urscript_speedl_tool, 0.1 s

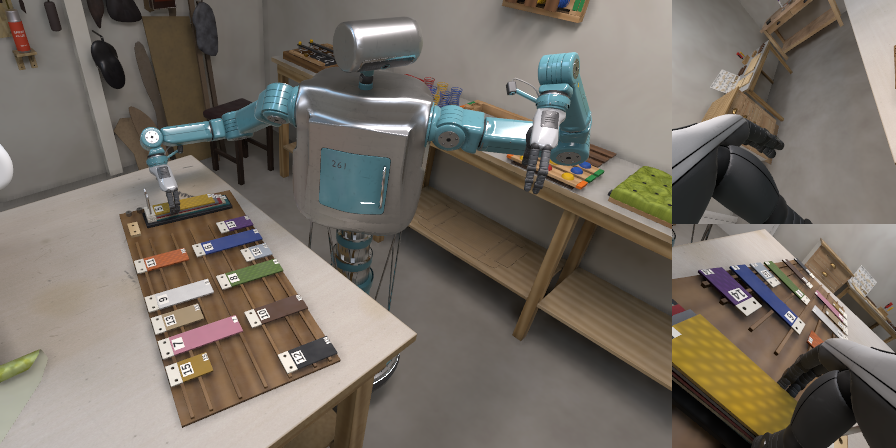R -489 887 1275, 0 100 0, 48 0 -88, 52, tips 14 9 124, 20 76 125, 4 77 125. L 447 487 884, 0 100 0, 23 0 97, 96, tips 15 12 123, 21 -106 124, 4 -106 125. Base. Camera 937, 3 59 81, 100 -5 0

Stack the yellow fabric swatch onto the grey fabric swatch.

speedl(in_tool([0.000, 0.000, 0.007, 0.00, 0.00, 0.00]), a=5) # right
rq_move(152) # right
set_thumb([-0.010, -0.111, 0.010]) # right
set_index([0.001, 0.075, 0.010]) # right
set_middle([0.000, 0.040, 0.010]) # right
speedl(in_tool([0.000, 0.000, 0.000, 0.00, 0.00, 0.00]), a=5) # left
rq_move(0) # left
set_thumb([0.000, 0.000, 0.000]) # left
set_index([0.000, 0.000, 0.000]) # left
set_middle([0.000, 0.000, 0.000]) # left
set_base([0.000, 0.000, 0.00])
